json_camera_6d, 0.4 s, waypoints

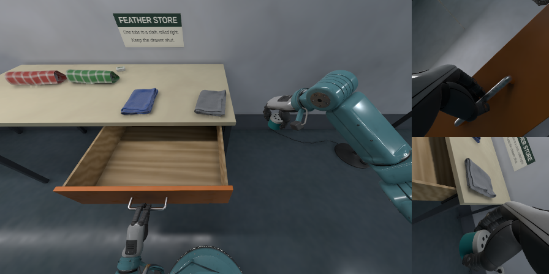R 263 -62 526, 26 51 82, -53 -63 56, 44, tips 15 13 125, 22 71 126, 4 74 126. L -223 278 527, -1 -41 91, 0 91 41, 1, tips 15 -42 123, 22 -58 125, 4 -59 125. Base. Head 0 49. Camera 1268, 0 -66 -75
{"right": {"position": [0.263, -0.062, 0.526], "rotation": [-0.805, 0.584, -0.103, -0.532, -0.634, 0.561], "gripper": 0.044, "thumb": [0.015, 0.013, 0.125], "index": [0.022, 0.071, 0.126], "middle": [0.004, 0.074, 0.126]}, "left": {"position": [-0.223, 0.278, 0.527], "rotation": [1.000, -0.002, 0.008, -0.001, 0.910, 0.415], "gripper": 0.001, "thumb": [0.015, -0.042, 0.123], "index": [0.022, -0.058, 0.125], "middle": [0.004, -0.059, 0.125]}, "base": [0.000, 0.000, 0.000], "head": [0.002, 0.851]}

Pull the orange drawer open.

{"right": {"position": [0.263, -0.062, 0.525], "rotation": [-0.805, 0.584, -0.102, -0.532, -0.635, 0.560], "gripper": 0.029, "thumb": [0.016, 0.031, 0.122], "index": [0.021, 0.062, 0.123], "middle": [0.004, 0.066, 0.124]}, "left": {"position": [-0.223, 0.291, 0.512], "rotation": [1.000, -0.003, 0.006, 0.000, 0.908, 0.419], "gripper": 0.000, "thumb": [0.019, -0.069, 0.109], "index": [0.020, -0.039, 0.117], "middle": [0.005, -0.049, 0.120]}, "base": [0.000, 0.000, 0.000], "head": [0.003, 0.851]}
